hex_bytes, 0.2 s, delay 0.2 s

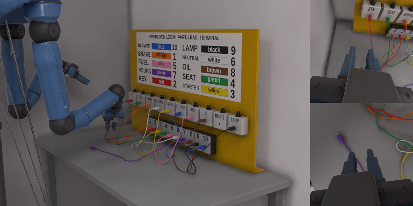R -221 476 1933, -20 85 49, 92 0 39, 24. L -376 286 2204, 72 58 39, 48 0 -88, 24. Base. Camera 596, 0 18 98, 100 2 0

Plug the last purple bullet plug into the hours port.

8CD71C9C68E77AF644BF1800800800800800800BF7800800800
